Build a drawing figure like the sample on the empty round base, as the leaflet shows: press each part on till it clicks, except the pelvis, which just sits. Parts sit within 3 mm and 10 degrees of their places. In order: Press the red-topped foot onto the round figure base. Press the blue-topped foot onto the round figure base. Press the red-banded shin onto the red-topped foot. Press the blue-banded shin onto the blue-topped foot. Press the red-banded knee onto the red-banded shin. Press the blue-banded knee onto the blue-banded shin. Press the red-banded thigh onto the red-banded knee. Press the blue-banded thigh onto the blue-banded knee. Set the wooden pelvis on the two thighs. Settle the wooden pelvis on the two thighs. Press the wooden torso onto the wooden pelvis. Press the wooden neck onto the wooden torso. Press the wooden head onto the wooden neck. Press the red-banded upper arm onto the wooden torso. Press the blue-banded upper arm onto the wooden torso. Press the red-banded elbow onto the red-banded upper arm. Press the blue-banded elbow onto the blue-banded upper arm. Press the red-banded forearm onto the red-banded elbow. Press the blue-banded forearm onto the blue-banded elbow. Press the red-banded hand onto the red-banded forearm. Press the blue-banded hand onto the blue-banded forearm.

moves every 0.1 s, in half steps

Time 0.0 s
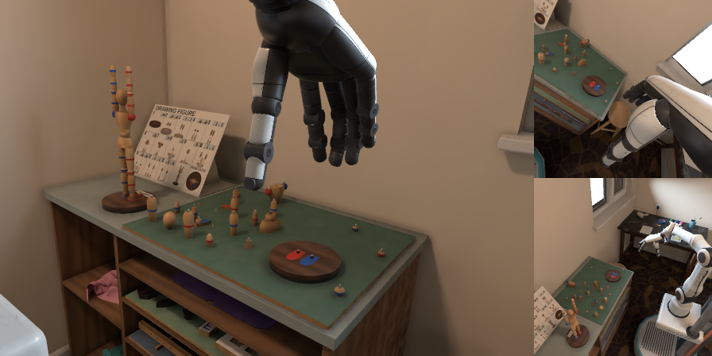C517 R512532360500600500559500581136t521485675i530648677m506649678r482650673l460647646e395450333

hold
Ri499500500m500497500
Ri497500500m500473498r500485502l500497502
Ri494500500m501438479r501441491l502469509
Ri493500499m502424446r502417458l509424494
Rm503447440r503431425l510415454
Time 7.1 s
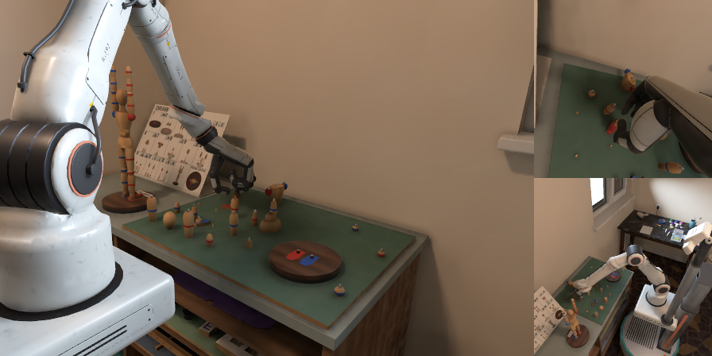C517 R480599517500600500595500530003t525549654i526584657m509562606r486557594l470555585e438470422

R500498498
hold
hold
hold
R503496496
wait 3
R501512492
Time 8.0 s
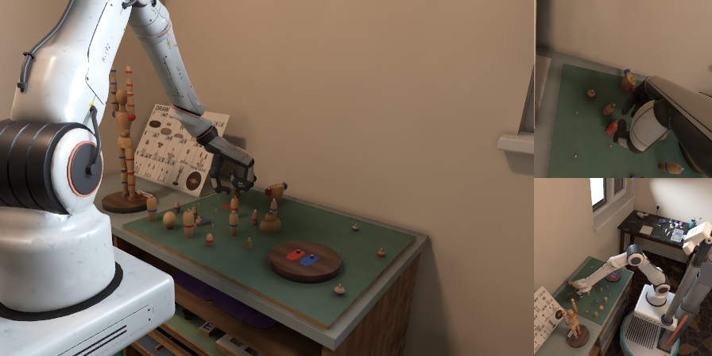C517 R480599517500600500595500530003t525549654i526584657m509562606r486557594l470555585e438469422

R502526488
R502530488
R501524494
R501512496
hold
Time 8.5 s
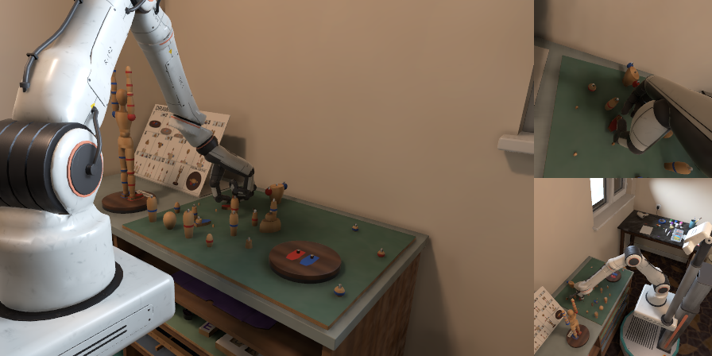C517 R481605515500600500595500530003t525549654i526584657m509562606r486557594l470555585e439472424

hold
Rt500503500i500497500
Rt500505500i500495500
Ri500495500
Rt499503501i500495500
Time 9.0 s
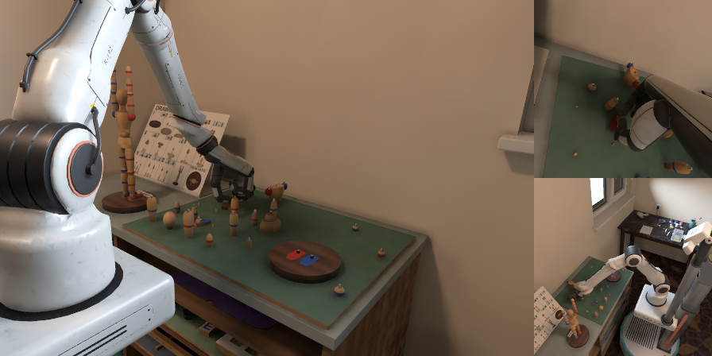C517 R481605515500600500595500530000t525554654i526580657m509562605r486557594l470555585e439471424

Rt500503501i501495500
Rt500503500i501495500
Rt500504500
R500492498t500501499i500498499
R500486498t500503498i500496497m500500497r500501497l501500498
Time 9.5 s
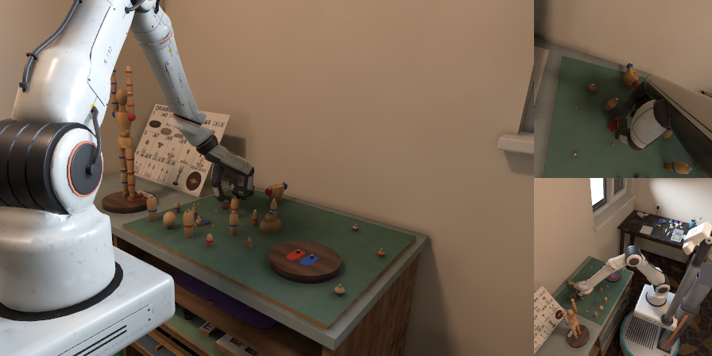C517 R481604515500600500595500530000t524556655i527576657m509562605r486557594l470555585e439471424

R500476498t501503497m500500496r500500496l501500496
R500470498t501505497i501495497m500500495r500500496
R500468498t501505498i501496498m500500495r500500496l501501496
R500472498m500500495r500500496l501501496
R500482498m500500496r500501496
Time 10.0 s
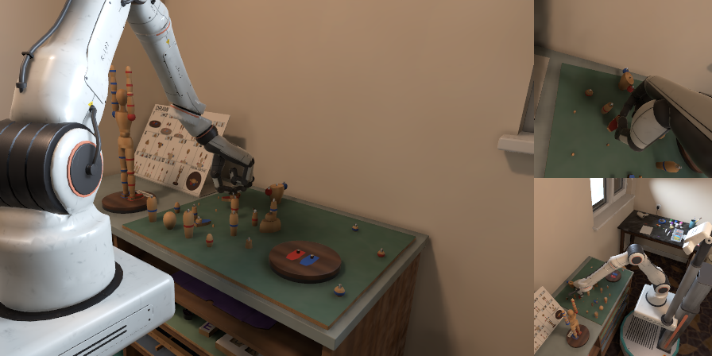C517 R481597515500600500595500530000t524556655i527576657m509562597r486557587l470556578e438468420

Rm500500496r500501496l500501497
Rm500501497
Rm500501497r499501498l500501498
R501494496
R503474494502496500500r499502499
R510454491502492500500
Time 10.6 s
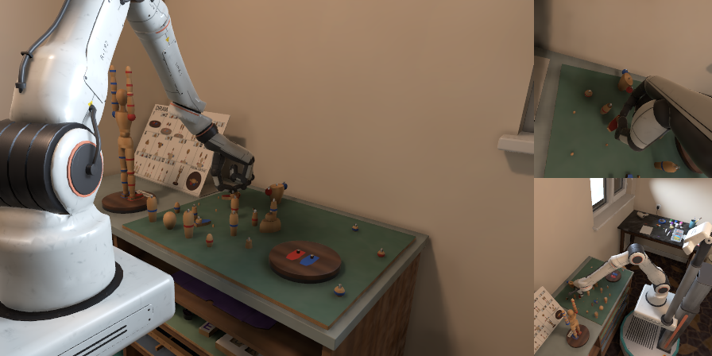C517 R481595515500600501595500531000t524556655i527576657m509563593r486558583l469558575e438467419

R528438476500484500500
R549438460500476502500r500501499
R570454445500474502500
R580476434500474502500i501495498m500500499r500501498l500501499
R583488431502474502500t501506497m500501498r500501498l500501498
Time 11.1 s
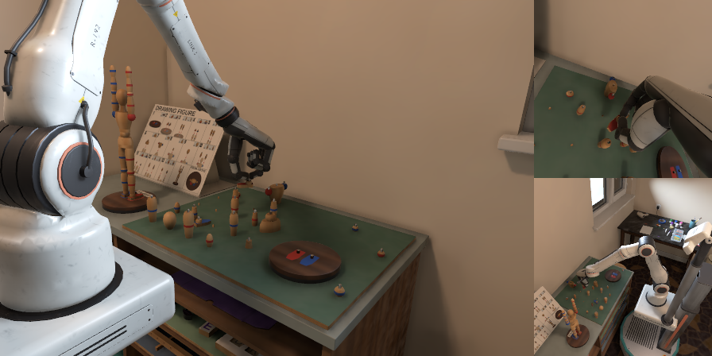C517 R495583503499600500586500551000t524556655i527576657m509563592r486560582l469558575e442458402

R579488430502474500500t501507497i501494497m500501497r500501498
R564488436502478500500t501508496i501493496r500501498
R548488441500482500500l500500499
R542490446500484500500i501492496
R535492451500486500500
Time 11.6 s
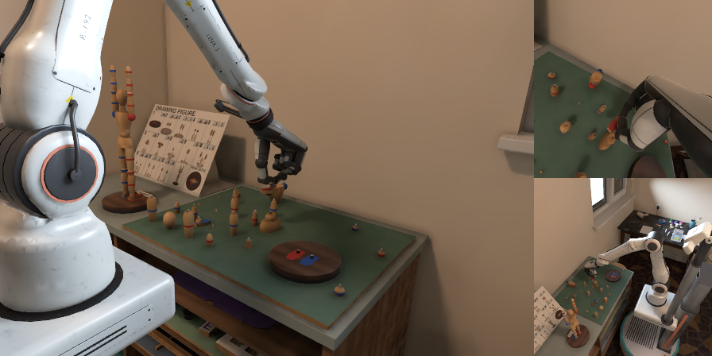C517 R512580487499600501574500567000t524556655i527576657m509564589r486561580l469559572e446454390

R526494456500488500500
R521492461500490500500
R519494461498490500500
R519494461498490500500
R517494458500488500500
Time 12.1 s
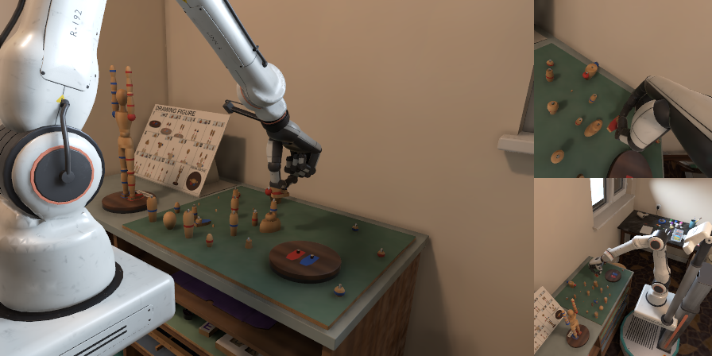C517 R518579476499600500566500575000t524556655i526576657m509564589r486561580l468559572e446453385

R514496454500488500500
R512494453500488500500
R512494453500488502500
R513494449500486502500
R513494435500482500500
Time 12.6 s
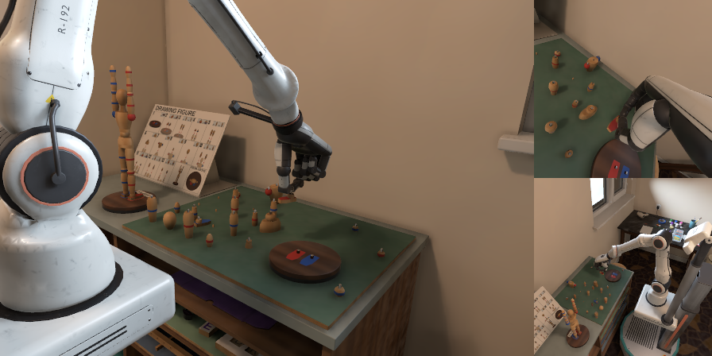C517 R521578463498600501557500582000t524556655i526576657m509564589r486561580l468559572e444452379

R513494423500480500500
R514504415500478502500
R513526411498476502500
R511550423498474502500
R506574450498474502500
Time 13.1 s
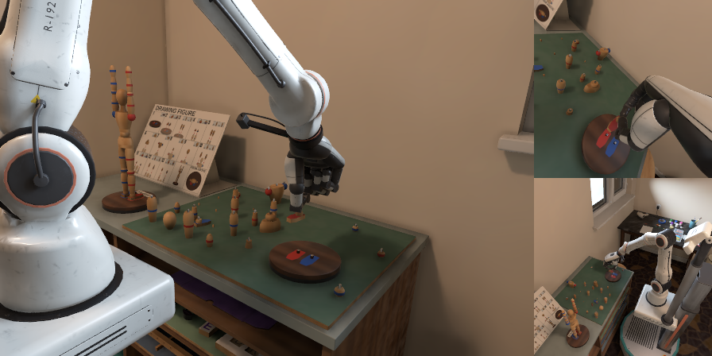C517 R525582441498600501538500592000t524556655i526576657m509564589r486561580l468559572e447451374

R504578474498480502500
R502560490
R499534496
R496514497498500500500
hold
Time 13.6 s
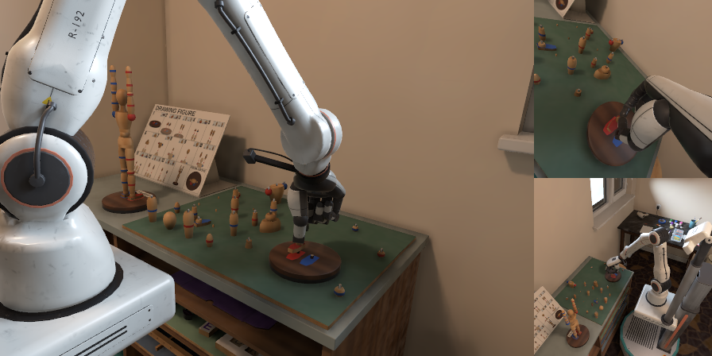C517 R525596438497600500530501596000t524556655i526576657m509564589r486561580l468559572e458455378

Rt501506497i501495497
Rt501504498i501496498
Rm500500501r500500501l501500501
Rm500499502r500499502l501500502
hold
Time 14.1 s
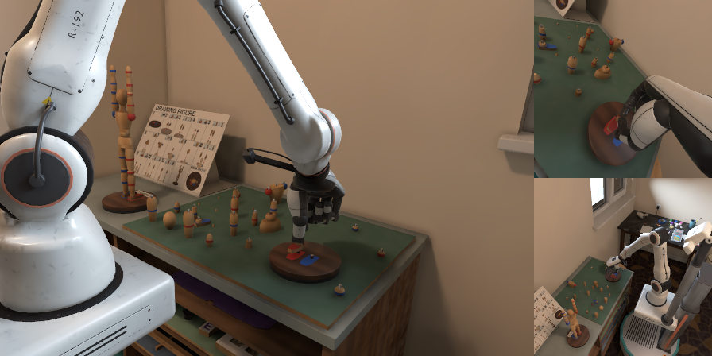C517 R525596438498600499530501596000t524556655i527576657m509563591r486560581l469559574e458455378

R498498502
hold
hold
R500500498
hold
R498500498503498494500m500500501l501499501
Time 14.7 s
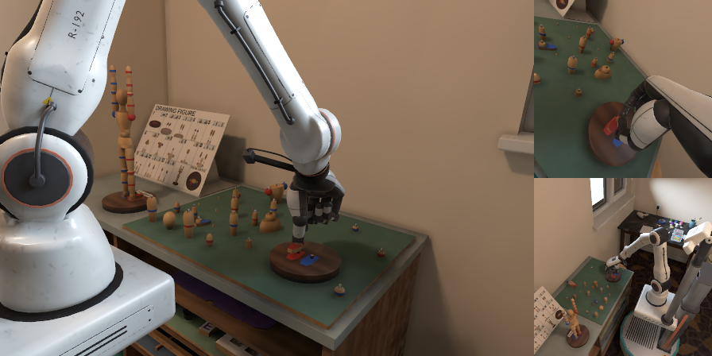C517 R525596438498600500529501596000t524556655i527576657m509563591r486560582l469559574e458455378

R498502498503498492500
R498504498501500494500
R500504500
R498506500
R498506498
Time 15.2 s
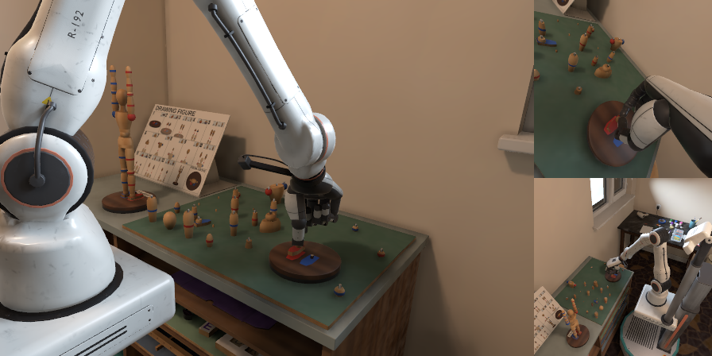C517 R525597438502600501529499596000t524556655i527576657m509563592r486560582l469558575e458455378

R500508498
R500506500
R500504500
hold
hold
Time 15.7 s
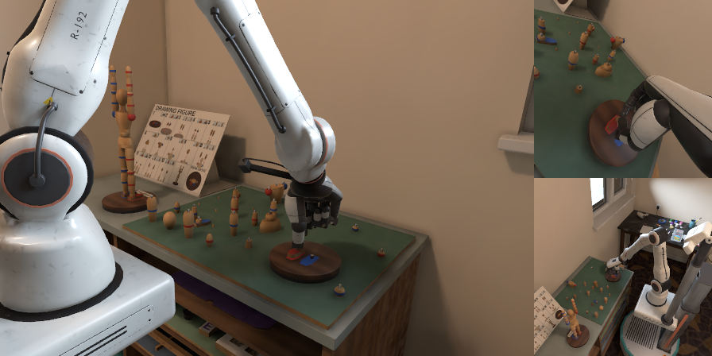C517 R525599438502600501529499596000t524556655i527576657m509563592r486560582l469558575e459455379

R498504500t501505497i501495497m500500501r499500501
R498508500t501509495i501492495
R498512498t502513493i502488493r500500499l500500499
R498516498t503517492i503486492m500501498r500501498l500501498
R498520498t503520490i503483490r500501497
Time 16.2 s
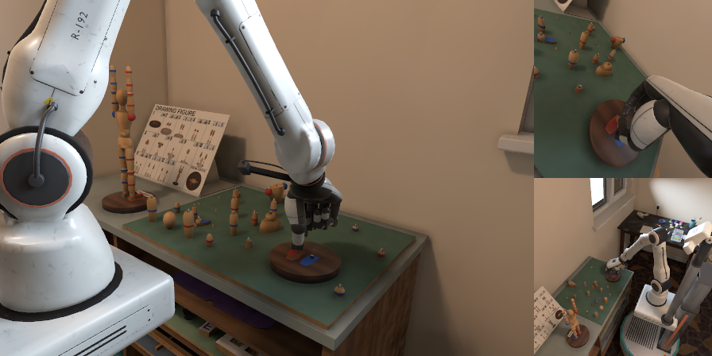C517 R525600438502600501529498596000t524555654i526575656m509563591r486560581l469559574e460456379

R498522498t503522489i504481488m500501497
Rt504524487i505479486l501501499
Rt503526486i504477485
hold
hold
R498516498t502514494i503487494
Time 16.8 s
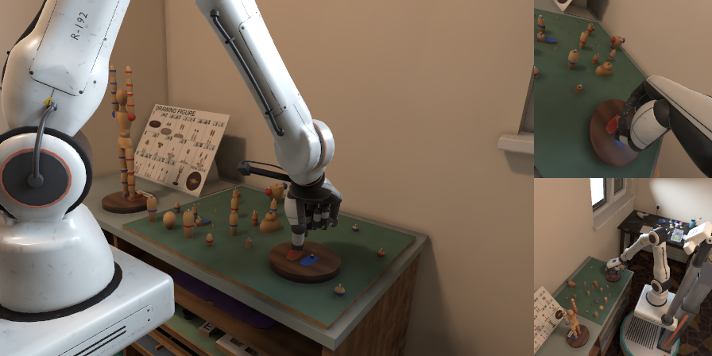C517 R525600438502600501529498596000t524555654i527575656m509564589r486561580l469560573e460456379

R498510498t500500499i500499500l500500501
R496506499t499499500i499501500l500500501
R496502499t499498500i497502500l501500500
R500500498t500497500i499503500l501500500
R500494498t500496500i499503500
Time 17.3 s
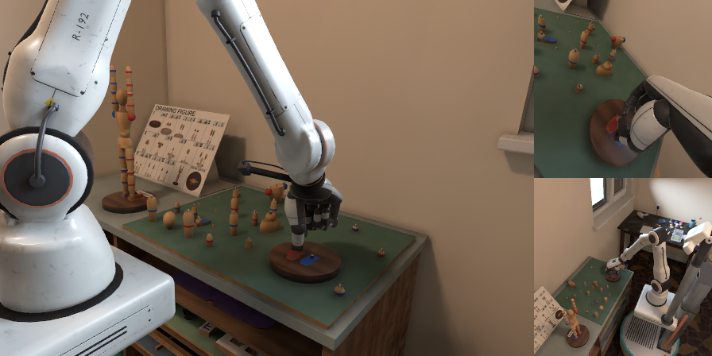C517 R525600438502600500529499596000t524552654i527578656m509564589r486561580l469560573e460456379

R498474500t500496500i498507500m500499506r500499502l501498503
R498450502t500498501m500499508r500497509l500499505
R492428513500506500500t500499501m500499506r500499507l501497507
R483416528500512502500m500497506r500499504l500499503
R467422549500512502500m499498506r500500503l500500502
